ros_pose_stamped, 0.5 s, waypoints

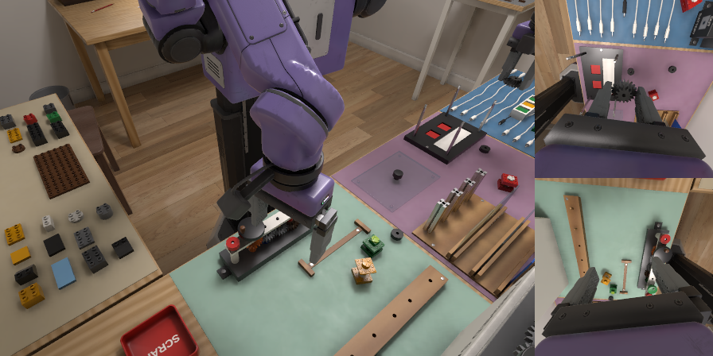R 496 -260 1009, 0 0 -100, -93 -36 0, 94. L 403 474 1005, 0 1 -100, 100 -1 0, 42. Base. Camera 722 -430 1404, -61 36 -71, 52 86 0
right_pose: {position: {x: 0.4960, y: -0.2604, z: 1.0093}, orientation: {x: 0.823, y: -0.568, z: 0.000, w: 0.002}}
right_gripper: {position: 0.0940}
left_pose: {position: {x: 0.4030, y: 0.4736, z: 1.0055}, orientation: {x: -0.709, y: -0.705, z: -0.004, w: 0.003}}
left_gripper: {position: 0.0424}
base: {forward: 0.0000, left: 0.0000, turn_left: 0.000}

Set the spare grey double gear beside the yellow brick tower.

right_pose: {position: {x: 0.4958, y: -0.2602, z: 1.0094}, orientation: {x: 0.823, y: -0.568, z: 0.000, w: 0.002}}
left_pose: {position: {x: 0.4290, y: 0.2617, z: 1.0074}, orientation: {x: -0.703, y: -0.711, z: 0.000, w: 0.002}}
left_gripper: {position: 0.0324}
base: {forward: -0.0001, left: 0.0000, turn_left: 0.000}
